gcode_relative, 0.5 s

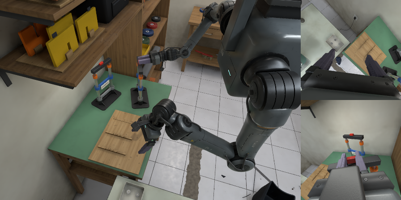R 456 -404 345, 97 20 -16, 19 -98 -5, 29. L 407 202 372, 42 5 -90, 36 -93 11, 94. Base. Camera 371 644 1088, 0 -69 -73, -100 -5 5

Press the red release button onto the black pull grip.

T1 G91 G1 X-3.1 Y1.7 Z-4.8 A-0.9 B-3.6 C-0.2 S0.0
